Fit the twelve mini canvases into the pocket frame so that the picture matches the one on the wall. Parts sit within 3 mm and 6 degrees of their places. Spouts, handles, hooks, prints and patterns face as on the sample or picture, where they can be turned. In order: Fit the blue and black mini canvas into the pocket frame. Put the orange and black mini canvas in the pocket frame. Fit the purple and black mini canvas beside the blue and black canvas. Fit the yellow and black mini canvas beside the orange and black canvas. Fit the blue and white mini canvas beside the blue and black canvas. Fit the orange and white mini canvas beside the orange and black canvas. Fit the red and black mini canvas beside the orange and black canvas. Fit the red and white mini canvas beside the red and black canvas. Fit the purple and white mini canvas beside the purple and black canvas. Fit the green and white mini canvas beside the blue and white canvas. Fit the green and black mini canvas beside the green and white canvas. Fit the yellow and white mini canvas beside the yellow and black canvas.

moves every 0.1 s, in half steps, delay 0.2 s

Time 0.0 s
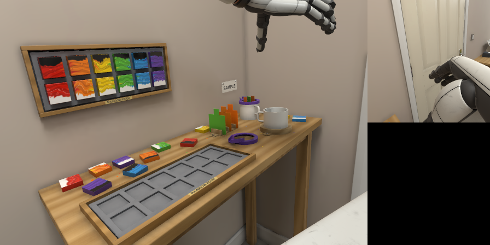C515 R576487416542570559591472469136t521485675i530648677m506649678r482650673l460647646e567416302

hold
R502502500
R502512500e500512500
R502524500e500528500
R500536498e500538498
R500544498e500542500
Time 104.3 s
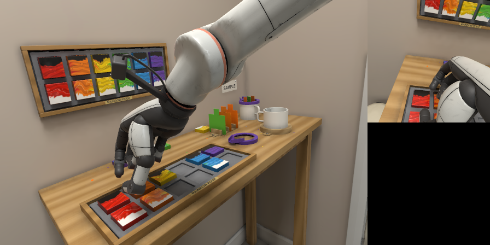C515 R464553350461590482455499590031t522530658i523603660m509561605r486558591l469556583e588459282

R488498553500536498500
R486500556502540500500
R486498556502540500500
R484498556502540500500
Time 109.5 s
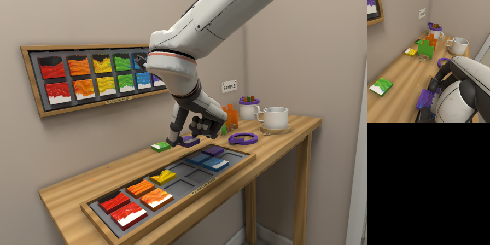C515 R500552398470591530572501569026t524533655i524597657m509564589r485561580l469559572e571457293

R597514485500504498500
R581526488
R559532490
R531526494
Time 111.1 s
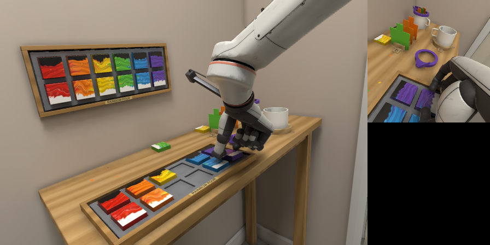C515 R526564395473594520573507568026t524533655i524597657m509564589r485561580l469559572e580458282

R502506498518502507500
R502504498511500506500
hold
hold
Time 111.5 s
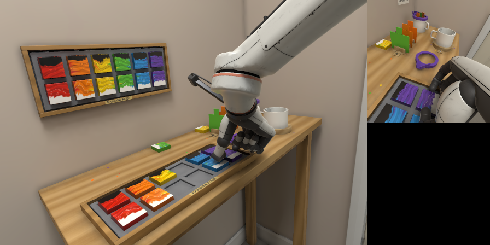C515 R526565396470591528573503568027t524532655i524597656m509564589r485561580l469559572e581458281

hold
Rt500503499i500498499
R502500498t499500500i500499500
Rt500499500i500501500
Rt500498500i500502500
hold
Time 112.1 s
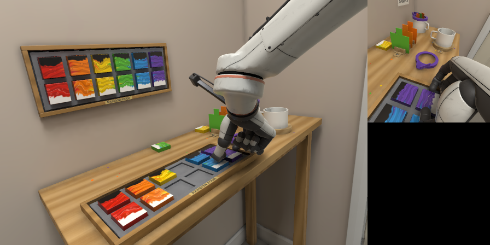C515 R526565396469591529573503568027t523532655i524597657m509564589r485561580l469559572e581458281

R502498500
R502494500
R502490500i500501500m500499502r500499501l500499501
R500478500t500502500m500499508r500499502l501497504
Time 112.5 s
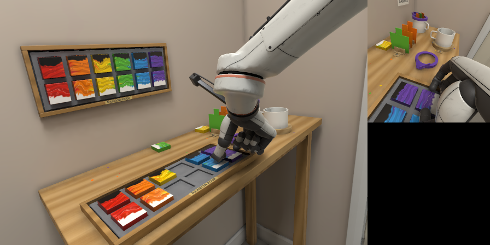C515 R526564396469591529573503568029t524531655i524599656m509564589r485561580l469559572e582458280

R500464500m500497511r500497509l502496506
R496456503t499499503i499504503m500498510r500500507l501498507
R493458505502500500500m500500508r500499504
R478472514502502500500i499503502r500500503l501500502
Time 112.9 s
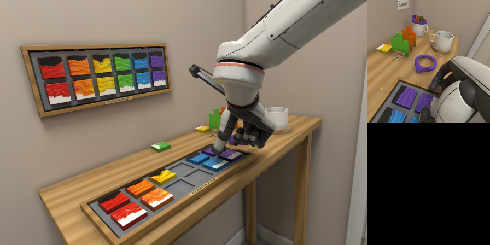C515 R526559396469591529573503568027t524532655i524599657m509562598r486558586l469556577e583459278

R453486532502504502500m500501503r500500503l501500502
R433498544503504504500r500500503l501500502
R422502552505504503500r500500503l500500503
R417500555507504503500
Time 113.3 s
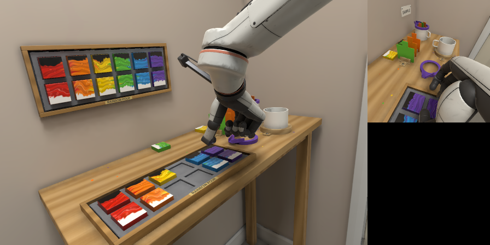C515 R519554401470590531574502567032t523530658i523603659m509562605r486558590l470556581e581458282

R415500555507506505500r500499502l501500502
R417500553507506505500l501500501
R417498553507504505500r500499501
R417500555507504505500
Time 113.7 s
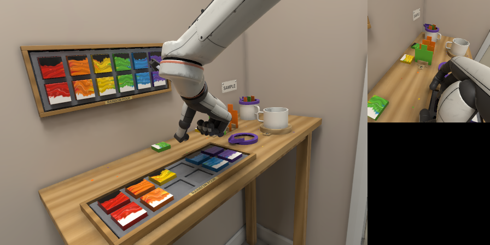C515 R500554413469588535577501564032t523530658i523603659m509562605r486558593l470555584e567457298

R417506555507504505500
R428516547505504505500
R442524538505502503500
R466524523505502503500
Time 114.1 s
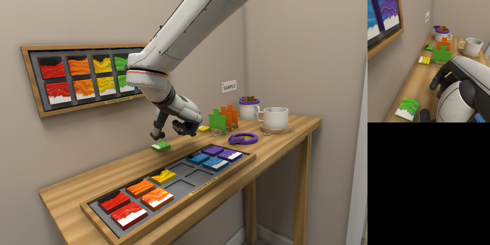C515 R482555425469586540579500561032t523530658i523603659m509562605r486557594l470555585e552461311

R485516509
R500506500
R504502499
hold
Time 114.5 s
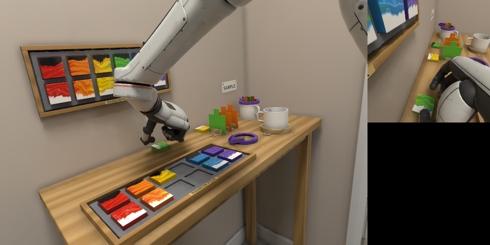C515 R475560429469585542580500559032t523530658i523603659m509562605r486557594l470555585e543465318

hold
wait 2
R497506505
R494516509
R494522511
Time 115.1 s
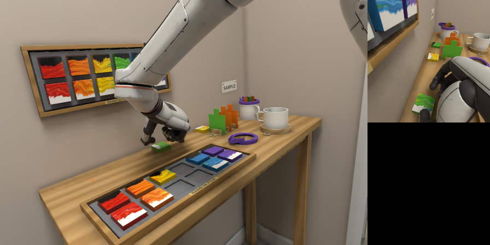C515 R475560429468585542580500560032t523530658i523603659m509562605r486557594l470555585e543465318

R496520509
R499516504
R500510500t501503497i501497497
R502504498t501505497i501495497
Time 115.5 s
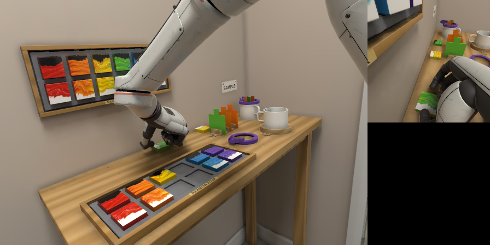C515 R473565431468585542580500560032t523530658i523603659m509562605r486557594l470555585e540467321

R502502498i501495498
Ri500496500
Ri500495500
Rt499499501i500498499
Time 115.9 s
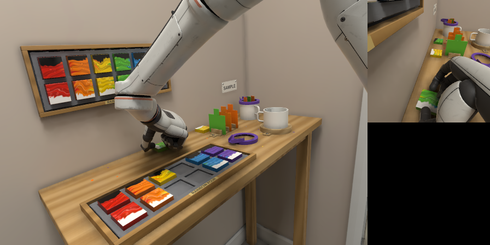C515 R473567431468585542580500560025t523534655i524599657m509562605r486557594l470555585e540468321

Rt500502500i501497498m500500497r500500497l500500498
Rt500505499i501495497m500500495r500500496l501500496
R502490500r500500496l501501496
R504480499500498500500t501508497i501493499m500500495r500500496l501501496
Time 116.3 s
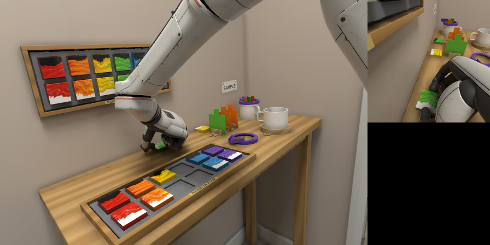C515 R473567431468585542580500560026t523533656i524597656m509562603r486557592l470555583e539468321

R505458495500496500500m500500496r500500496l501501496
R508440490500492500500m500500496r500501496
R514430479500482500500m500500496r500501496l500501497
R524430467500472500500i501492497m500500496r500501496l500501497
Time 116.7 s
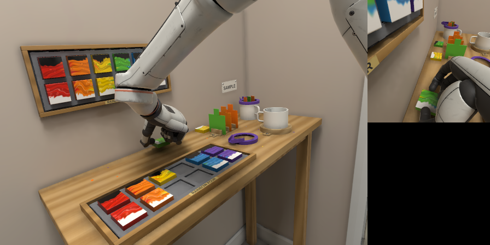C515 R473561431467585541579500561025t524533655i524597657m509562597r486557587l470557578e541466319

R528430458500466500500m500500496r500501496l500501497
R528436458500462500500m500501496l500501497
R528456458500462500500m500501497r499502498
R528476458500464502500
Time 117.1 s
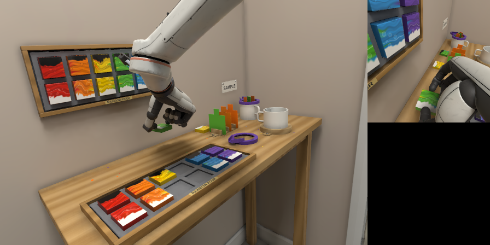C515 R477546423459585534564500577025t524533655i524597657m509563592r486558582l470558574e555460308

R528490458498464502500
R526496458498462500500t500507498m500501499r500502498l500501499
R526498458498462500500
R525500461498466500500
